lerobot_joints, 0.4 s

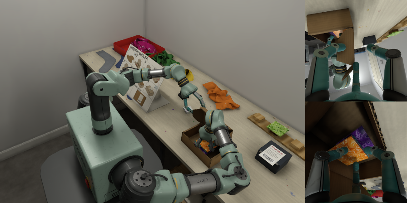R joints 74 18 -75 90 -141 102 97, 560 -5 48, 14 21 -97, -50 86 11, 46, tips 0 -31 146, 27 15 147, -27 15 147. L joints 73 43 -64 84 -91 73 40, 617 130 165, 20 -76 -62, 90 40 -19, 61, tips 0 39 146, 34 -19 147, -33 -19 147. Torso joints 331. Base. Camera -115 -545 984, 41 65 -63, 86 -51 3
{"right_j1.pos": 74.3, "right_j2.pos": 17.9, "right_j3.pos": -75.5, "right_j4.pos": 89.7, "right_j5.pos": -140.7, "right_j6.pos": 102.2, "right_j7.pos": 97.0, "right_grip.pos": 32, "right_thumb_x.pos": 0.0, "right_thumb_y.pos": -30.9, "right_thumb_z.pos": 145.8, "right_index_x.pos": 26.7, "right_index_y.pos": 15.5, "right_index_z.pos": 146.6, "right_middle_x.pos": -26.6, "right_middle_y.pos": 15.3, "right_middle_z.pos": 146.5, "left_j1.pos": 73.4, "left_j2.pos": 43.0, "left_j3.pos": -64.2, "left_j4.pos": 83.8, "left_j5.pos": -91.1, "left_j6.pos": 73.1, "left_j7.pos": 40.1, "left_grip.pos": 43, "left_thumb_x.pos": 0.0, "left_thumb_y.pos": 38.5, "left_thumb_z.pos": 146.5, "left_index_x.pos": 33.7, "left_index_y.pos": -18.5, "left_index_z.pos": 146.5, "left_middle_x.pos": -32.7, "left_middle_y.pos": -19.2, "left_middle_z.pos": 146.7, "t1.pos": 330.7, "forward.pos": 0.0, "left.pos": 0.0, "turn_left.pos": 0.0}

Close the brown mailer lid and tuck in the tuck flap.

{"right_j1.pos": 73.5, "right_j2.pos": 18.0, "right_j3.pos": -75.2, "right_j4.pos": 89.1, "right_j5.pos": -140.3, "right_j6.pos": 101.6, "right_j7.pos": 96.5, "right_grip.pos": 35, "right_thumb_x.pos": 0.0, "right_thumb_y.pos": -35.8, "right_thumb_z.pos": 147.6, "right_index_x.pos": 27.0, "right_index_y.pos": 15.7, "right_index_z.pos": 146.7, "right_middle_x.pos": -26.9, "right_middle_y.pos": 15.4, "right_middle_z.pos": 146.6, "left_j1.pos": 71.9, "left_j2.pos": 41.9, "left_j3.pos": -64.0, "left_j4.pos": 87.1, "left_j5.pos": -92.5, "left_j6.pos": 70.2, "left_j7.pos": 63.0, "left_grip.pos": 43, "left_thumb_x.pos": 0.0, "left_thumb_y.pos": 38.1, "left_thumb_z.pos": 147.2, "left_index_x.pos": 32.9, "left_index_y.pos": -19.6, "left_index_z.pos": 146.9, "left_middle_x.pos": -34.0, "left_middle_y.pos": -21.5, "left_middle_z.pos": 147.5, "t1.pos": 330.4, "forward.pos": 0.0, "left.pos": 0.0, "turn_left.pos": 0.0}
